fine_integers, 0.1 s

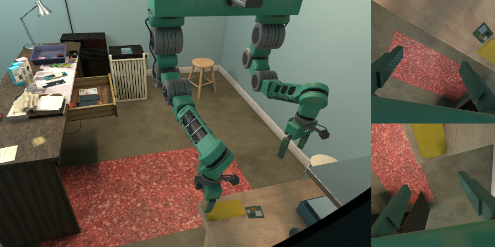R 500 -207 347, -18 1 -98, 98 -4 -18, 87. L 430 170 430, 0 0 -100, 26 -97 0, 104. Base. Camera 985 -446 1058, -77 24 -60, 27 96 5
50047,-20717,34748,-21606,-20834,1857,8722,42963,16971,42999,-31142,-4094,61,10400,0,0,0

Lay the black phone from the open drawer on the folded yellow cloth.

48983,-24591,36165,-22208,-21426,648,10011,42990,16955,43003,-31129,-4092,32,10400,-2,1,0
